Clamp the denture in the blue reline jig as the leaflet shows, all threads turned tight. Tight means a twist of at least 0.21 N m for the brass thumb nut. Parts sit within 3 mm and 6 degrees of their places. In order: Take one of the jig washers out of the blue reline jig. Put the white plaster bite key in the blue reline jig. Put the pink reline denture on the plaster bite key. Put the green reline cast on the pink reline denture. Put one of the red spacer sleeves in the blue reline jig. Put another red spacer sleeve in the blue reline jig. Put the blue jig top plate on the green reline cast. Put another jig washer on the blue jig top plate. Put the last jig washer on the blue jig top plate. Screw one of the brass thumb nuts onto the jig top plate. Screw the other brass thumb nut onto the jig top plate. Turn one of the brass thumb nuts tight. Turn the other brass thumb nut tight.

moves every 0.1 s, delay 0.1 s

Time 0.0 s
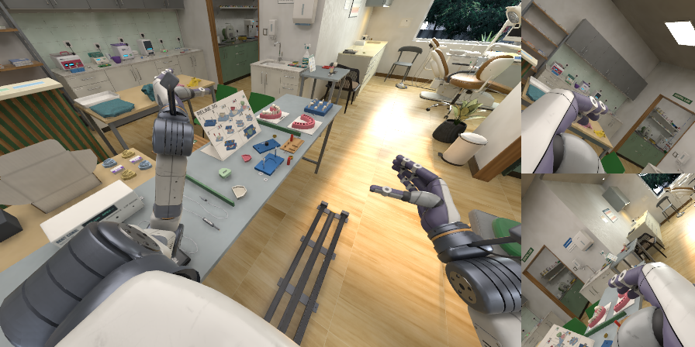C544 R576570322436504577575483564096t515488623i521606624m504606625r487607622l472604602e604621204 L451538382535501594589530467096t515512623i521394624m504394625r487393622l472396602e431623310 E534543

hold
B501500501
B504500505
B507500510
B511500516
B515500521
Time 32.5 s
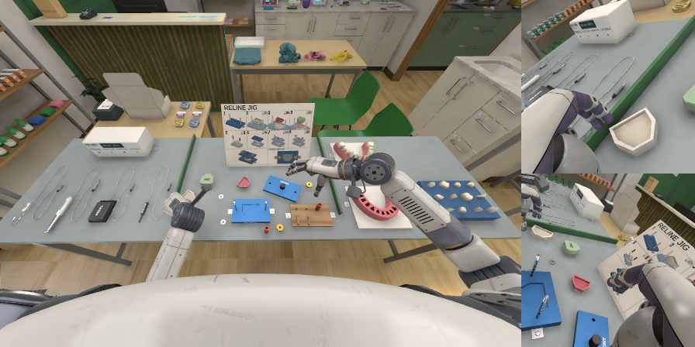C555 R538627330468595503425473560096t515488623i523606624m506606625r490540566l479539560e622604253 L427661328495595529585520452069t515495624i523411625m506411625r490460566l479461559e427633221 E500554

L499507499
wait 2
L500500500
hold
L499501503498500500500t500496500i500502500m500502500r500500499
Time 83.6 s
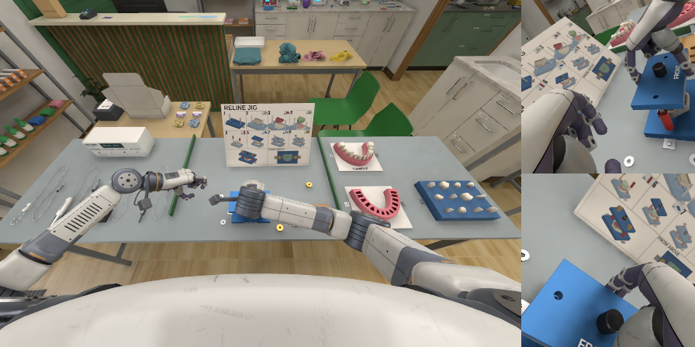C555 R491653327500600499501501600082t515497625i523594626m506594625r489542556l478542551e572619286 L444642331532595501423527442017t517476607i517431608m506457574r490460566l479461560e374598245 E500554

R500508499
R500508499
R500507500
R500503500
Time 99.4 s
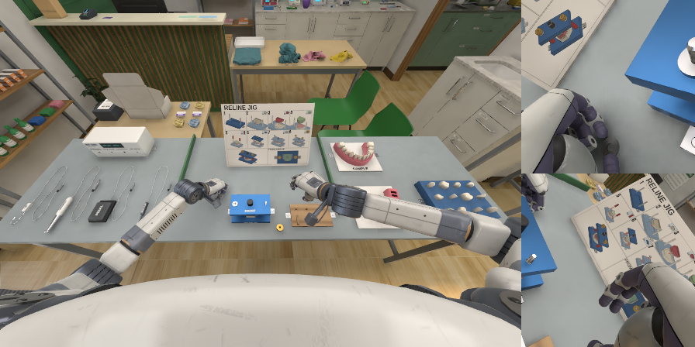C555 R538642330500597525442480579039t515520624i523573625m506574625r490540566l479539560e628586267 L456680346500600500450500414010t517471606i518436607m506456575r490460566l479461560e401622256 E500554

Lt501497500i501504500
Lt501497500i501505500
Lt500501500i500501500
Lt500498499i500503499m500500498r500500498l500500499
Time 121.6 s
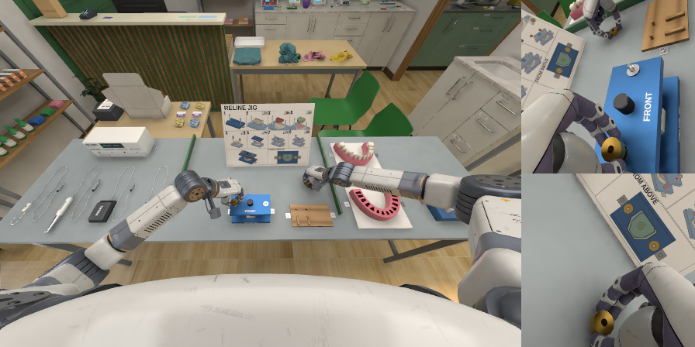C555 R560675359501600500450501587021t515528624i524564625m506563625r490540563l479539557e618580288 L476655327500600500418500443019t515471624i524437626m506437625r490457556l478458551e394616260 E500554

R490483494500495500500t501512497i499493498r500500497l500500498
R479480487500488500500m499494498r500500497l500500498
R468480480500482500500r500500497l500500498
R460478476500477501500t502514496r500501497l500501498
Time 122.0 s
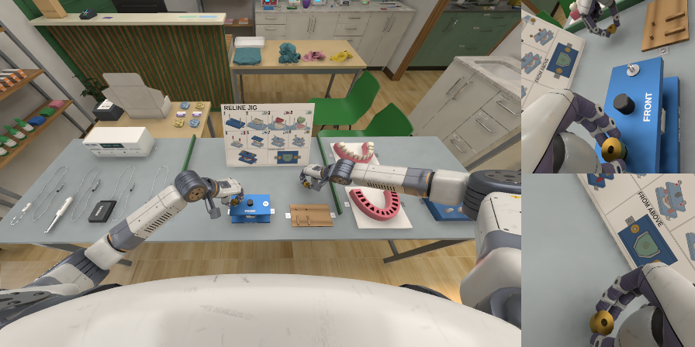C555 R555670356501600500443501582020t515528624i524564625m506563625r490540560l479540555e619577288 L476655327500600500418500443019t515471624i524437626m506437625r490457556l478458551e394616260 E500554

R455478473499474501500i499492498l500501498e490476520
R454478473499473500500t502516496m500494497r500501498l500501498e485477523
R453479473500474500500i498491497m500493497r500501499e481478524
R453479471500474500500i498490497l500501499e479481523
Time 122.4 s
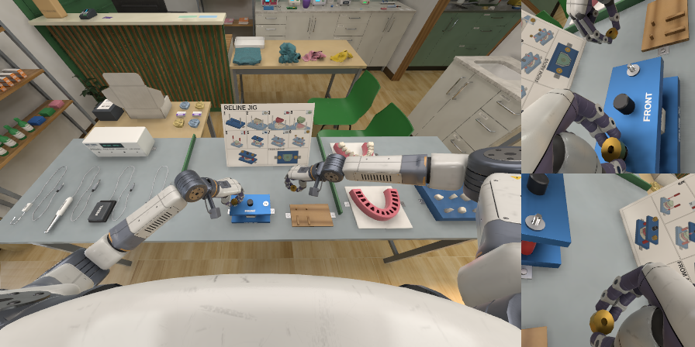C555 R535659345500600500415500553019t515529624i524564626m506562625r490541557l478541552e616568295 L476654327500600500418500443019t515471624i524437626m506437625r490457556l478458551e394616261 E500554

R454479471500474500500r499501499
R455479472499474500500
R459482475499476501500
R466488480499481501500
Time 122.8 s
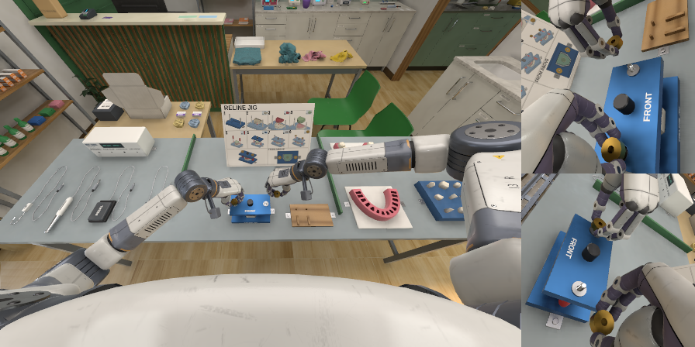C555 R516651333501600500402501518019t515529624i524564625m506562625r490542556l478542551e607562304 L476655327500600500418500443019t515471624i524437626m506437625r490457556l478458551e394616261 E500554

R476496485500486500500
R487505492500492500500
R494508496
hold
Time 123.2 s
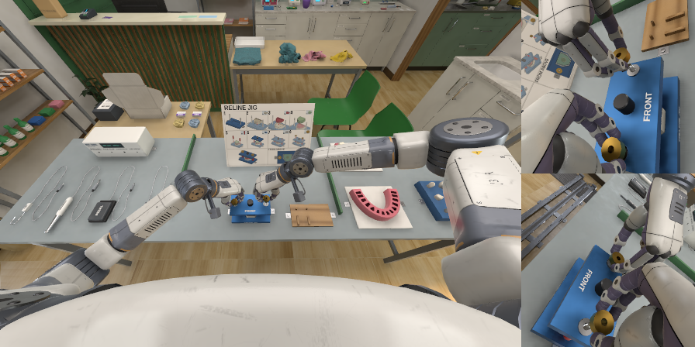C555 R507649328500600500400500501019t515529624i524564625m506562625r490542556l478542551e600563309 L476655327500600500418500443019t515471624i524437626m506437625r490457556l478458551e395616261 E500554

hold
hold
R501502499
R502503499500499500500
R502504499
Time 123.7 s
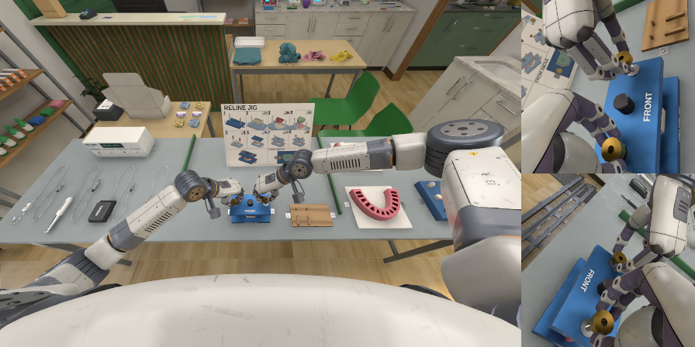C555 R506651328500600500400500501019t515529624i524564625m506562625r490542556l478542551e599564309 L476655327500600500418500443019t515471624i524437626m506437625r490457556l478458551e394616261 E500554

R501503500
R500505499
R500506499
R500506500e497499502 Lt504482495m500507498
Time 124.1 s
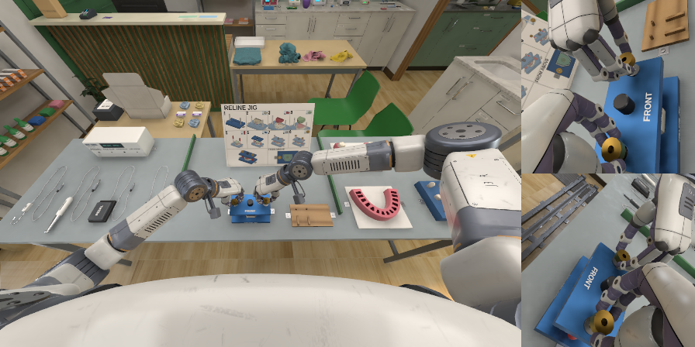C555 R507653327500600500400500500019t515529624i524564625m506562625r490542556l478542551e599566309 L476655327500600500418500443019t515471624i524437626m506437625r490457556l478458551e394616261 E500554

R500504501e497499502
R500502500
hold
hold
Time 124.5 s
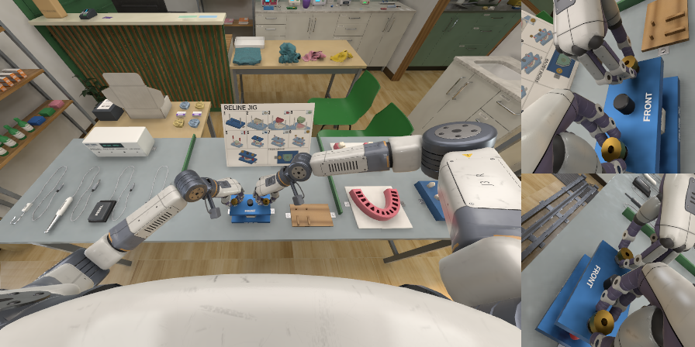C555 R507654328500600500400500500019t515529624i524564625m506562625r490542556l478542551e599566309 L476654327500600500418500443019t515471624i524437626m506437626r490457556l478458551e394616261 E500554

Re504508496
Re508519491
Re510530486
Re510534483
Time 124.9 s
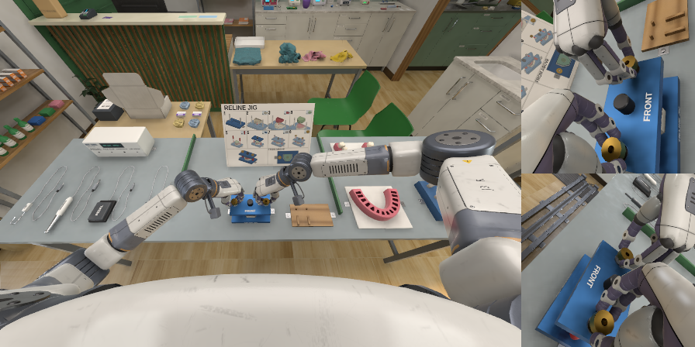C555 R507654327500600500400500500019t515528624i524564625m506562625r490542556l478542551e600569308 L476654327500600500418500443019t515471624i524437626m506437626r490457556l478458551e394616261 E500554

Re508534482
R500501500e505533482
Re502533482
Re500533481
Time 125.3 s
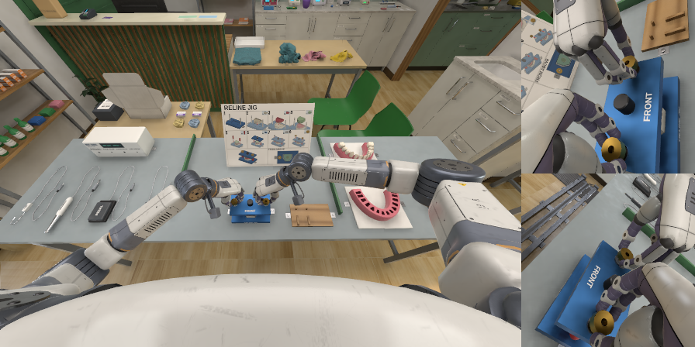C555 R507654327500600500400500500019t515528624i524563625m506562625r490542556l478542551e603583301 L476654327500600500418500443019t515471624i524437626m506437626r490457556l478458551e394616261 E500554

Re498533480
Re496532480
Rt502517495m501495498r500501500e494532480
Re491532479
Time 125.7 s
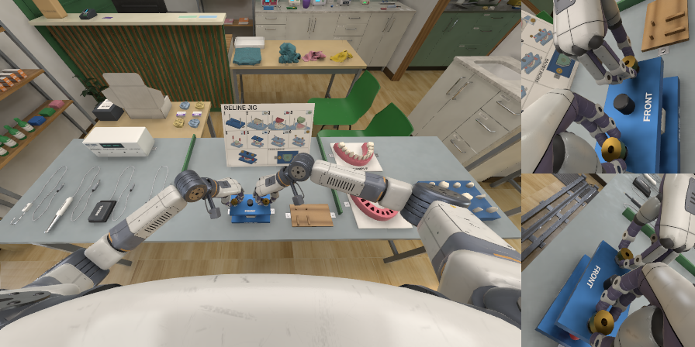C555 R507655327500600499400500500019t515528624i524563625m506562625r490542556l478542551e602596293 L476654327500600500418500443019t515471624i524437626m506437626r490457556l478458551e394616261 E500554

Re488531479
Re485531478
Re485527480
hold
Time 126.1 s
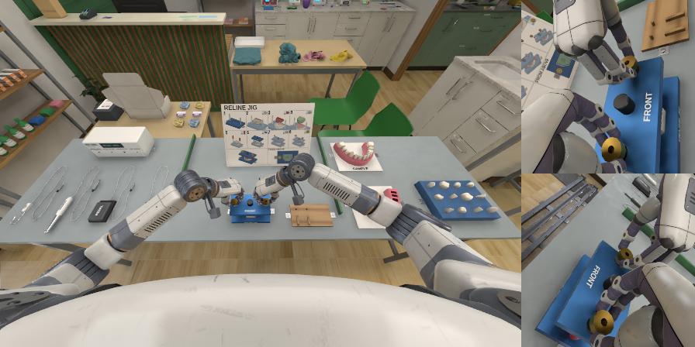C555 R507654328500600499400500500019t516529624i524564625m507562625r490543556l478542551e598609284 L476654327500600500418500443019t515471624i524437626m506437626r490457556l478458551e394616261 E500554

hold
hold
R501501499500501500500 L500500499500501500500
R502501498500502500500 L499500499500502500500
R502501498500504500500 L499501499500504500500
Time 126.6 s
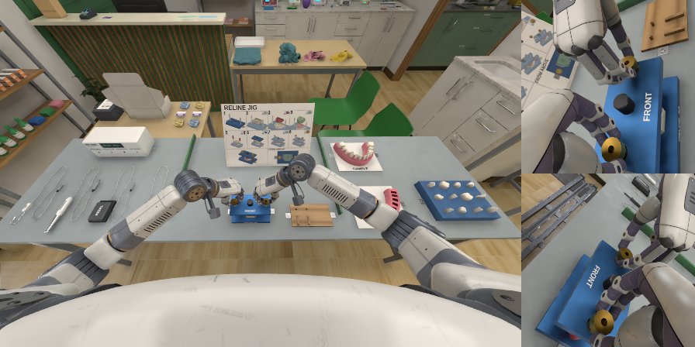C555 R507654327500600500400500501019t516529624i524564625m507562625r490543556l478542551e595612281 L476654327500600500418500443019t515471624i524437626m506437626r490457556l478458551e394616261 E500554

R501501499500506500500 L500501499500507500500
R501501499500514500500 L500500499500516501500
R501501499500523499500 L500501499499527501500
R501501499500533499500 L500501499499538500500e501488527
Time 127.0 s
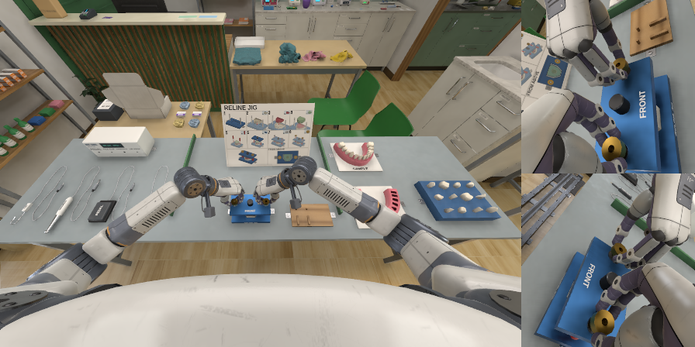C555 R507655327500600500401500516019t514529624i524564625m507563625r490543556l478542551e597613279 L476654327500600501409500459019t517471624i524436626m506437626r490457556l478458551e393614263 E500554

R501501499500540500500e494521471 L500501499499546500500
R500501499500543500500t504515496 L500501499500549500500
R500501499500543500500 L499501500500549500500
R500501499501543500500 L499501500499549500500t501483495i498512496
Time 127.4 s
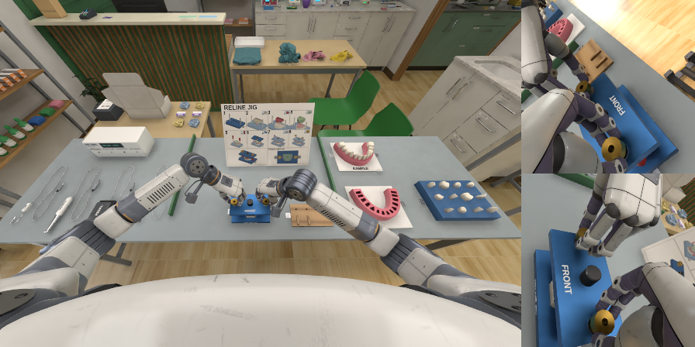C555 R507654327500600499425501566019t514529624i524564625m507563625r490543556l478542551e594621269 L476654327500600500403500522019t517471624i524436626m506437626r490457556l478458551e395609276 E500554

R500501499501543499500t505516495m499493497 L499501500499549500500
R499500499500544499500 L499501500500550500500
R499500499500542499500t503512497i498492498m500495499 L499501500500548500500t500487496i499509497m500506498
R499501500500537500500t501504499i499497499m501498500e466509494 L500500500500542500500t500496499i499503499m500502499e524486528
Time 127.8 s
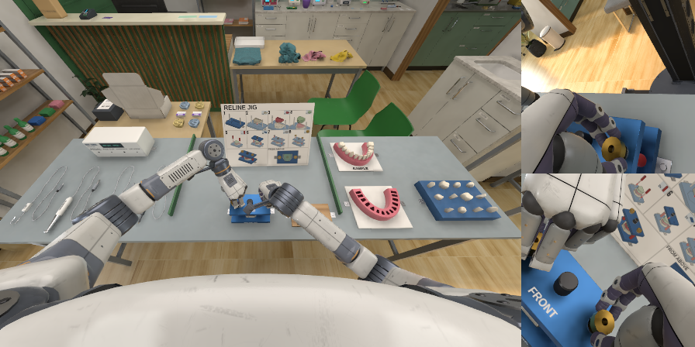C555 R507654327500600500477500597019t515529624i524564626m506563625r490543556l478542551e580630258 L476654327500600500441500581019t517471624i524437626m506437626r490457556l478458551e406606291 E500554

R499500500500531500500t499499500i500501500m501501500e475503502 L500500500500535501500t500501500i500499500m500499500e516479527
R499501500500521499500t500497500i500503500m500503500 L499501501500523501500t501503500i500496500m500496500e508480520
R499501500500512499500t500495500i500505500m500505500 L499501501500513500500t501504500i500495500m500495500
R499500500500502499500t501493500i500508500m500508500r500499502l501498503 L499500500500502500500t499507500i499491500m500490500r500502504l501502502
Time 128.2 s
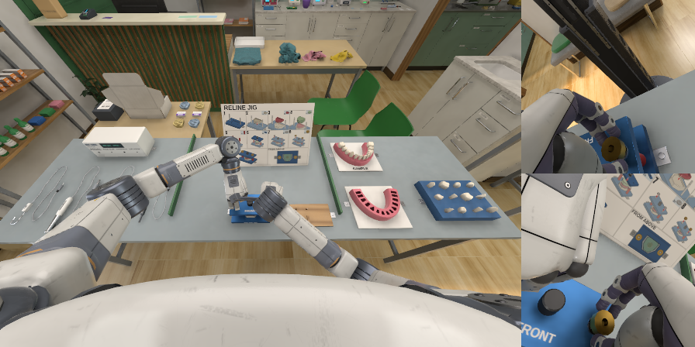C555 R507655327500600500515500599024t514527624i524567626m507565625r490543556l478542551e568633256 L475655327500600500481500598025t517474625i524434626m506434626r490457556l478458551e413599301 E500554

R500499500500493500500t501496500i500505500m500506500r500498506l500499503 L500499500500493500500t499504500i499494500m500491499r500501503l500501503
R500499500500480500500m500503500r500498506l500499504 L501499500500480500500t499502500i500498500m500496500r500502507l501502506
R501500500500468500500r500500502l500499502e537489510 L501500500500468500500t499500500m500501500r500500504l500501503e478504485
R501500500500456500500r500500502l500500502 L500500500500456500500r500500504l501502503
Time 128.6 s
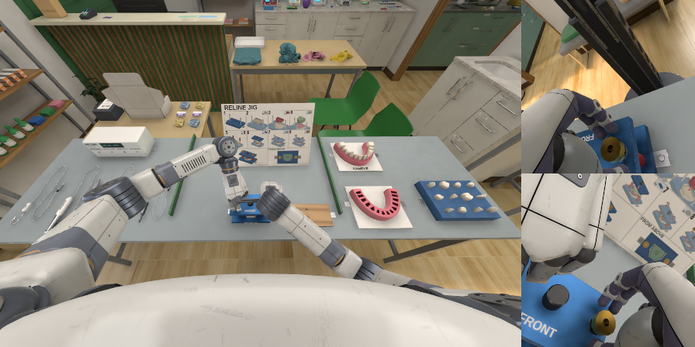C555 R507655327501600500497500600036t515522624i524572626m507572625r490540562l478541555e571633257 L476654327500600500464500593037t516478625i524427626m506426625r490459562l478460556e412599300 E500554

R500500500500448501500r500500502l501498503 L499500499501448500500r500500502l501501503e466512465
R500499500499443501500 L499500499501443499500r500500502
R500499500499442501500r500500502l501499503 L499500500501442499500r500500502
R501500501499443501500i499499500r500500502 L499500500500442499500r500501501
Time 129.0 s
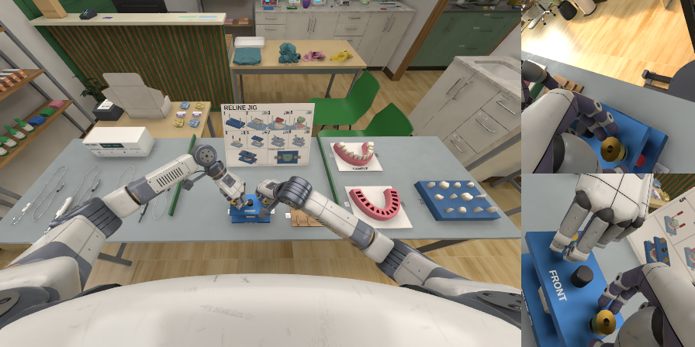C555 R507655327501600500437501578036t515522624i524572626m507572625r490541564l479539558e591623266 L476655327499600500415499553035t515478625i524428626m506428626r490459564l479461559e399603288 E500554

R501500501499444501500 L500500500500443500500r500501501
R501499501499444501500 L501500499501444500500e489516459
R500499501499444501500e486482535 L501499499501445499500e502526457
R499499501499444501500 L501499499501444499500
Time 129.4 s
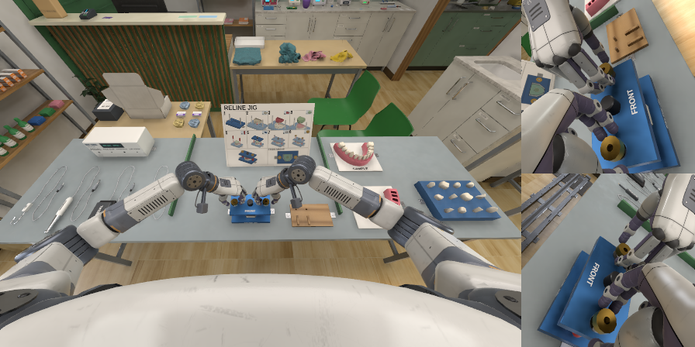C555 R507655327502600500400502498035t515522624i523571626m507572625r490541566l479539560e598609283 L475655327499600499407499464035t515478625i524428626m506428625r490460566l479461559e389606271 E500554

R499500500499443501500 L501499500501443500500
R499499501499443501500 L501500501501442501500
R500500501499443501500t500504500i500494500m500495500 L501500501501443501500t500495500i500507500m500505500
R500500501500450500500 L500499501501449501500
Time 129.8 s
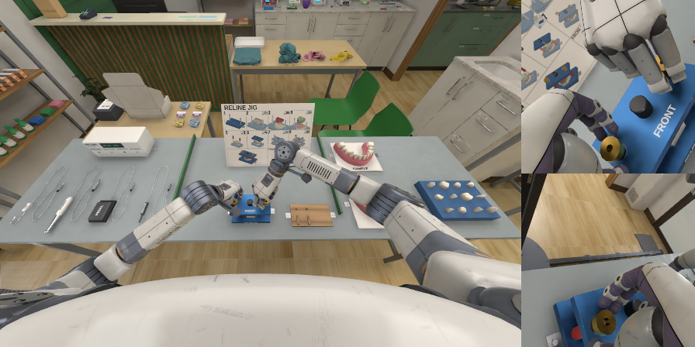C555 R507655327500600500433500426035t515522624i523571626m507572625r490541566l479539560e586604297 L476655327500600499462499408035t515478625i524428626m506428626r490460566l479461559e399621257 E500554

R500500500500458499500t500504500i500494500m500495500 L500499500501457501500t500495500i500508500m500506500
R499499500500472499500t500504500i500494500m500495500 L500499499501471501500t500495500i500507500m500505500
R500499500500485500500i500499499m500495500 L500500499500485501500t500495500i500508500m500505500
R500500501500496500500t500504500m499500500 L500501500500496501500t500498500i499502499m500501500
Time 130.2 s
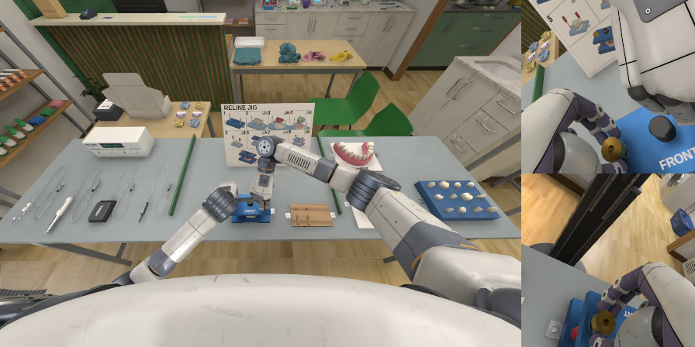C555 R507654327500600500479500402023t515527624i524565626m507565626r490541566l479539560e573599305 L476654327500600500514500401022t515472625i525436627m506434626r490460566l479461559e418631250 E500554

R500501501500506499500t500499500i500496499m500499499 L500501500500505500500t500494498i498507497m500504498
R500500500500519499500t500505499i500492499m500495498l500500499 L500501499500518500500t501487496i498509497m500507497r500500497l500499498
R500500500500531500500t501510497i499490498m500492497r500500497l501500497 L500500500500531500500t502483494i498512496m500509496l501500497
R501501500500543500500t501513497i498491498e534511481 L500500500499544501500r500500497l501500497
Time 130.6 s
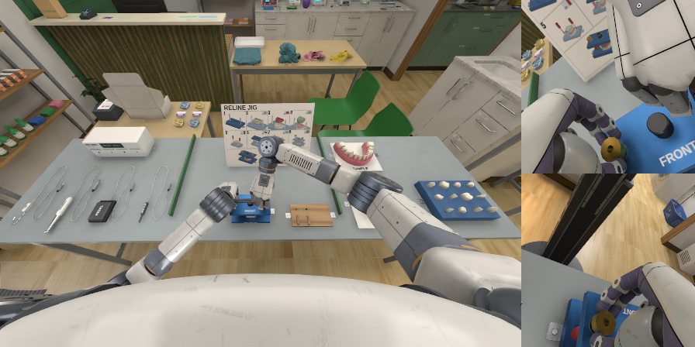C555 R507655327501600500465500406021t514528624i524564626m506565625r490541565l479539559e574600304 L476655327500600500499500400019t516471624i524437626m506435625r490460564l479461558e415630250 E500554

R501501501501552500500t503515496i498491497m500493497r500500497l501501497 L500500500499553500500t501484495r500500497l501500498
R501500501501557500500t503516495i498490497m500492497r500500497l501500497 L499500500500557499500r500500497l500500498
R501500500500558501500l500500498 L499500499500557499500r500500497l500500498
R501500500500557501500r500500497l500500498 L499500500500556499500
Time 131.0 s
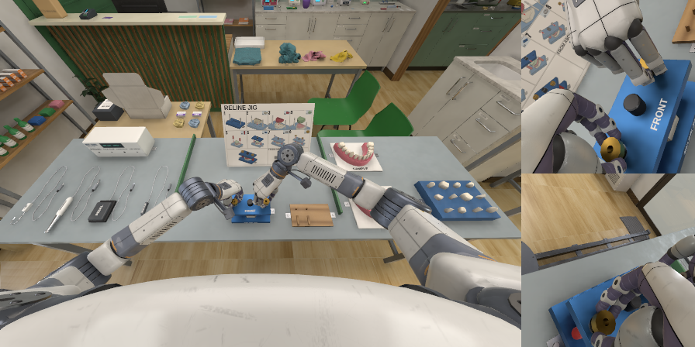C555 R507655327501600500411501455019t514529624i524564626m507564625r490540561l479539555e589605294 L476655327499600500431500428019t516471624i524438626m506436625r490460561l479461555e395618259 E500554

R501500500501556500500t503515496l500500498 L499500500499555499500r500499497l500499498e490473536
R501500500501555500500r500501497l500501498 L499500501500555499500
R501500500501555500500 L499500501500555500500
R500500500501555500500 L499500501500556500500r499499498l500499499
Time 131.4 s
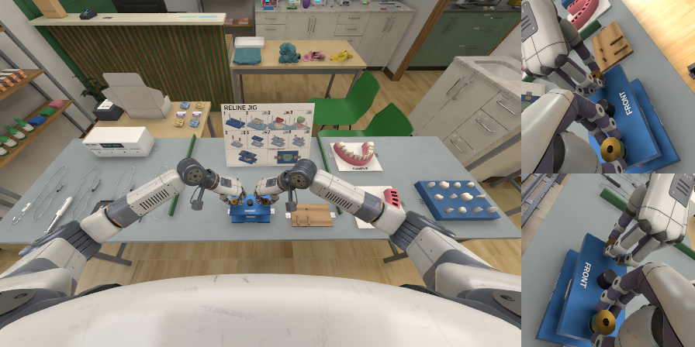C555 R507655327501600499405501532019t515530624i524564626m507564625r490541558l479540553e599611280 L476655327500600500400500499019t516471624i524438626m506436625r490459558l479460552e390606274 E500554

R500500500501557500500r500501498l500501499e474536462 L500500501499557500500
R500500500501559500500 L500500501499558500500
R500500500501559500500t503514496i498490497m499493498 L500500501500558500500t500485496i498509497m500507498r500499499l500499499
R500500500501552500500t501506499i499496499m500497499r500500501 L500499501500553500500t500493498i499504499m500503499r500499500
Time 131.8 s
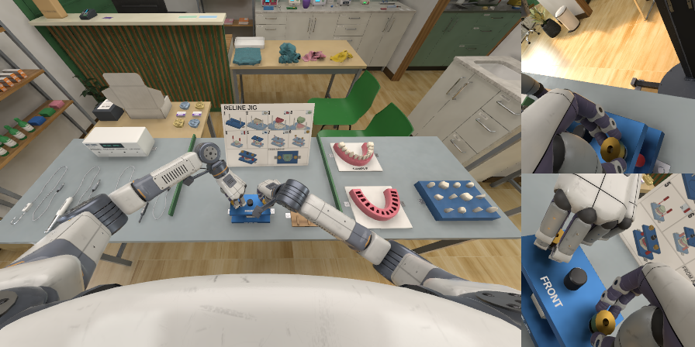C555 R507655327500600499459501591019t515529624i524564626m507563625r490542556l478541551e590624266 L476655327500600500430500572019t516471624i524438626m506436625r490458556l478459551e401603290 E500554

R500500500501544500500t500499500i500501500m500501500l500499501 L500499501499545500500t500501500i500499500m500499500r500501500l500500501
R500500500500532499500t500498500i500503500m500503500e466510493 L500500501499531500500t500503500i500498500m500497500r500501500l500501501
R500500500500519499500t500496500i500505500m500505500 L500500501500518500500t500504500i500496500m500496500e510492512
R499500500500508499500t501494500i500508500m500507500r500500502l501500502 L500500500500508500500t499507500i500490499m500493500r500500503l501501502
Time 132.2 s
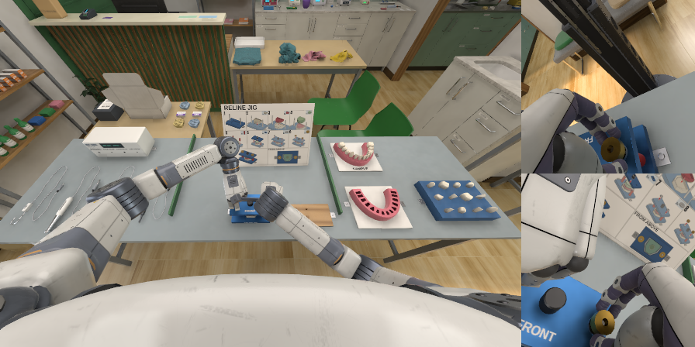C555 R507655327500600500514500599024t514526624i524566626m507566625r490542557l478540552e571632259 L476655327500600500479500598024t516473624i524435626m506434625r490459556l478459552e413600300 E500554

Rt501494500i500506500r500500504l501499504 Lt499504500i500492499m500495500r500501504l501502503
Rt500498500i500503500r500499503l500499503 L501500500i500496500r500499505l501501505
R500499500 Lr500500505
Rr500500502l500500502 Lr500500504l500500503
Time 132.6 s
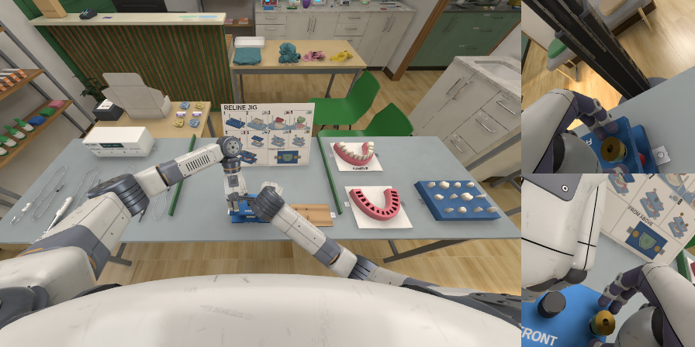C555 R507655327501600500518500598036t515521624i524572626m507572625r490541561l478539556e569633259 L476655327500600500483500599035t515478624i524427625m506428625r490459561l479461556e414598302 E500554

Rr500500502 L500500500500499500500r500501503
R500500500500496500500 L500500500500496500500r500500502l500500502
R500500500500490500500r500500502l501500502 L500500500500490500500r500500502
R500500500500478500500 L500500499500478500500
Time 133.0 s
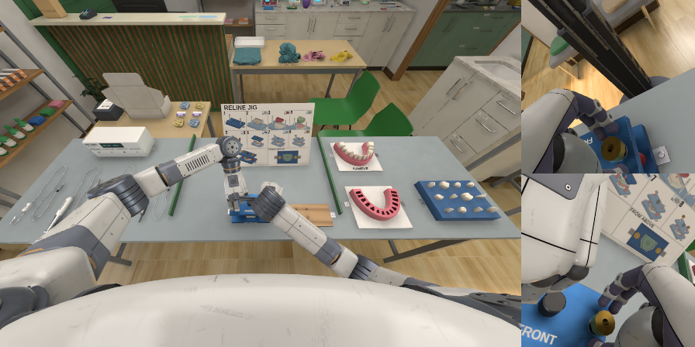C555 R507655327501600500514500599035t515522624i524572626m507572625r490541563l478539557e569632259 L476655327500600500479500598035t515478624i524428626m506428625r490460565l478461559e414598302 E500554

R501501500500465500500r500500502 L500500499500466500500
R501500500500454501500l500500501e551479517 L499500500500454500500
R501500500499447501500r500499501 L499500500500447500500
R501500500499443501500r500499501 L499500500500443500500
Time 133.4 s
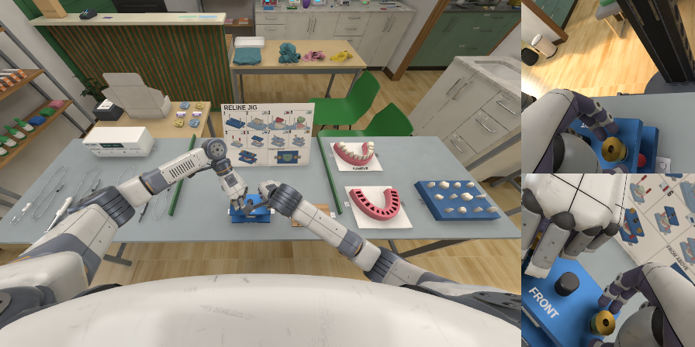C555 R507655327501600500461500592035t515522624i524572626m507572625r490541565l479539559e583628263 L476655327500600500432500573035t515478624i524428626m506428625r490460566l478461559e405601295 E500554

R501500500500442501500 L499500500500443500500e464503461
R501500500500443501500 L499500500501444500500
R501500501499445501500 L500500499501445500500e477506462
R500499501499446501500e495477535 L502500498501446499500e495525454
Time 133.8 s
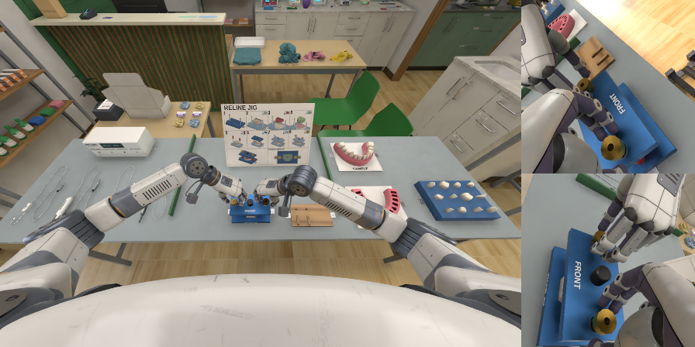C555 R507655327501600500410501543035t515522624i524572626m507572625r490540566l479539559e599613277 L475655327499600499401499510035t515478624i524428626m506428625r490460566l478461559e391603280 E500554

R500499501499445501500 L501500499501446499500e509535452
R499499500499444501500 L500500500501444500500
R500499501499443500500 L500500500501443501500e531537462
R499500501499443500500 L501500501501443501500
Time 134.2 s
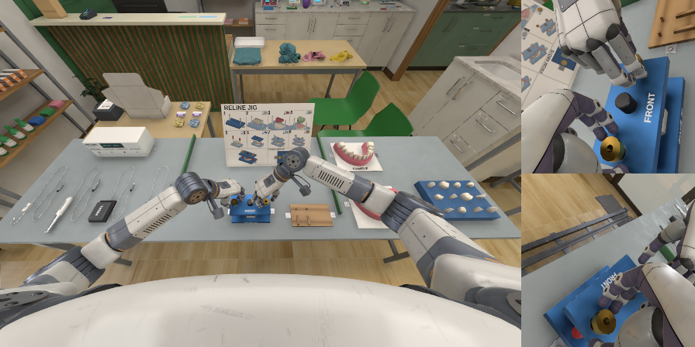C555 R507655327500600501406501466035t515522624i524572626m507572625r490540566l479539559e594605291 L476655327500600499423499436035t515478624i524428626m506428625r490460566l478461559e392614262 E500554

R499500501499443500500t500505500i500494500m500495500 L501500500501443500500t500496500i499506500m500505500
R500500500499450500500 L500500500501450501500
R500500500500460499500t500505500i500493499m500495500 L500500499500459501500t500496500i500506500m500505500
R500500500500474499500t500504500i500493499m500495500 L501500500500473501500t500497500i500506500m500505500
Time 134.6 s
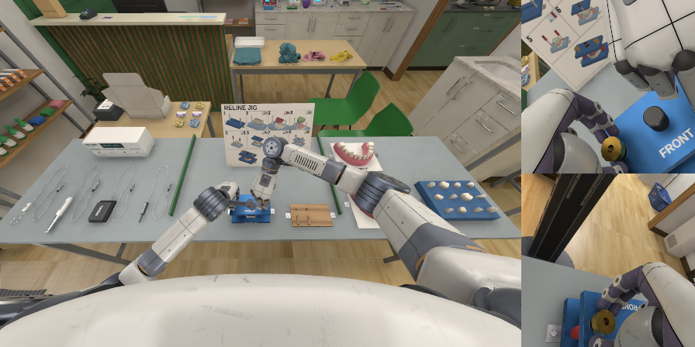C555 R507655327500600500464500407026t515526624i524567626m507568625r490540566l479539559e578599304 L476655327501600500497500400027t515475624i523433626m506432625r490460566l478461559e412629249 E500554

R500500500500486499500t500504500i500494500m500495500 L501500500500486501500t500497500i500506500m500505500
R500500501500497500500t500499500i499500500m500498500 L500500500500497501500t500496500i500502499m500505500
R500500501500507500500t500506499i499498499m500498499 L500500499500506501500t500497499i500504498m500501499
R501501500500520500500t501512497i499494498m499495498r500500497l500500498 L500501499500520501500t501491498i499507498m500504498r500500498l501500499
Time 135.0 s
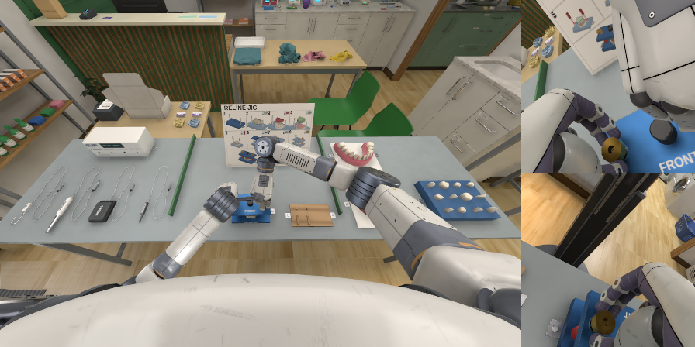C555 R507655327500600500480500402023t515527625i524565626m507565626r490540566l479539559e572597306 L476655327501600500514500401022t515473624i524436626m506436626r490460566l478461559e422633248 E500554

R500501500500532500500t501517495i499491497m499492496l501500497 L500501500499532500500t501485496i498510498m500507497r500500497l501500497e459484511
R500500500500544500500t502515495m499491496r500500497 L500500500499544500500t501484496i498511497m500508497r500500497
R500500500500552500500t502516495i498491497m500490496r500500497l501501497 L500500500500553500500i498511497m500509497r500500497l501500497
R500500500500557500500e543512470 L500500500500558500500t501484495r500500497
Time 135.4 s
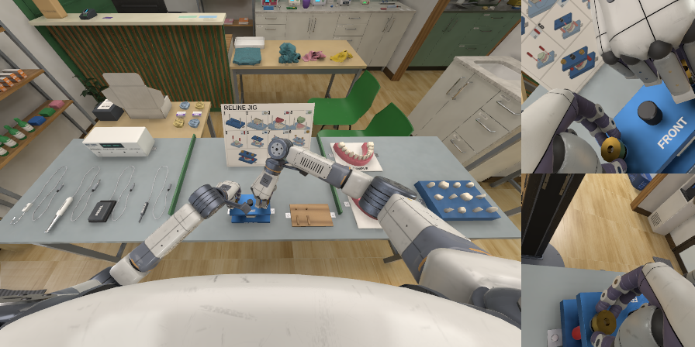C555 R507655327500600500434500425019t515530624i524563625m506565625r491540563l479539557e581601301 L476655327499600500464499407020t516472624i524437626m506437625r490460563l479461557e407627252 E500554

R500500500500557500500m500491497r500500497l500500498 L499500500499557499500r500500497l500499498
R500500500501556500500r500500497l500500498 L499500500499556499500m499508497r500500497l500500498
R500500500501555500500e522517463 L499501500499555499500e491474535
R500500500500555500500r499501498l500501498e508527459 L499501500500555499500r500499497l500499498
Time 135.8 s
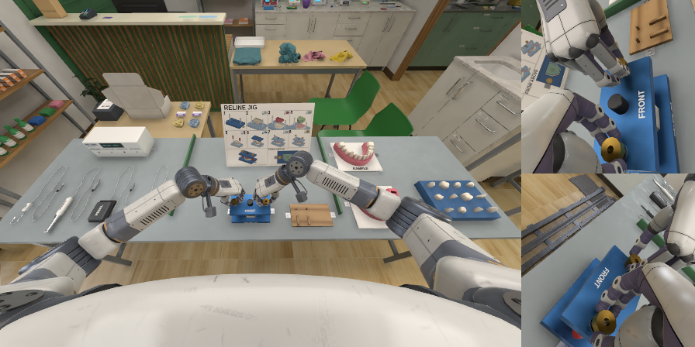C555 R507655327501600500400501496019t515530624i524563625m507565625r491540559l479540554e597606288 L476655327499600500407499462019t516472624i524437626m506437625r490460560l479460554e390611266 E500554

R500500501500555501500 L499500501500555499500
R500500501500556500500 L499500501499556500500
R500500501501556499500r500501499l500501499e471535464 L500500501499557500500r499499499l500499499
R500500501501558499500 L500500501500559500500
